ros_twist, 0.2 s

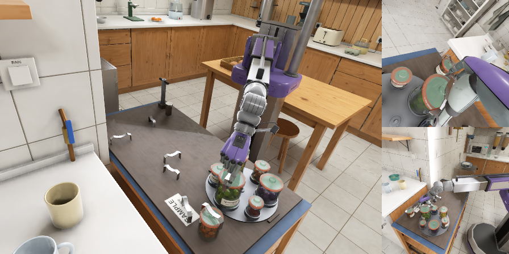R 805 319 149, 0 0 -100, 97 24 0, 66, tips 9 -12 119, 13 105 118, 7 32 70, -8 29 64, -17 31 56. Base. Camera 1367 521 674, -69 -49 -54, -63 77 11

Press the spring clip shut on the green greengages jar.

twist: {linear: {x: 0.000, y: 0.000, z: 0.000}, angular: {x: 0.00, y: 0.00, z: 0.00}}
gripper: {position: 0.072}
thumb: {thumb_x: 0.003, thumb_y: 0.014, thumb_z: 0.011}
index: {index_x: 0.034, index_y: 0.030, index_z: -0.009}
middle: {middle_x: 0.000, middle_y: 0.000, middle_z: 0.000}
ring: {ring_x: 0.000, ring_y: 0.000, ring_z: 0.000}
little: {little_x: 0.000, little_y: 0.000, little_z: 0.000}
cmd_vel: {linear: {x: 0.000, y: 0.000}, angular: {z: 0.00}}
